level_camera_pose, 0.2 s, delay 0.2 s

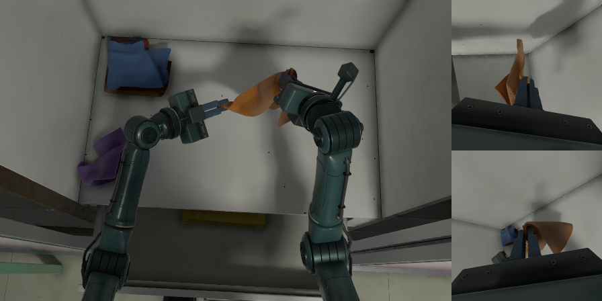R 134 799 369, -26 63 73, 89 45 -8, 7. L 5 947 374, 81 38 44, -31 -36 88, 3. Base. Camera 1916, 1 96 27, 100 -1 0
R533700342474563573589545492007 L501737343581538544469464588003 B500500500

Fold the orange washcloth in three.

R534703345468561573574564479005 L494732346572548550473452584000
